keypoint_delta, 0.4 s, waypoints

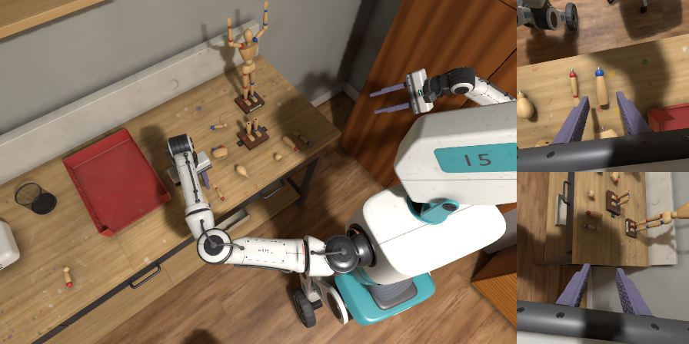R 434 815 711, -65 71 29, -36 -61 71, 50. L -191 983 442, 6 100 -8, -83 0 -57, 53. Base. Camera 1040, 2 88 47, 100 -2 0

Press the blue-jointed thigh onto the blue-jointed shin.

R500500500 L500527499502501501502501501 B501500500
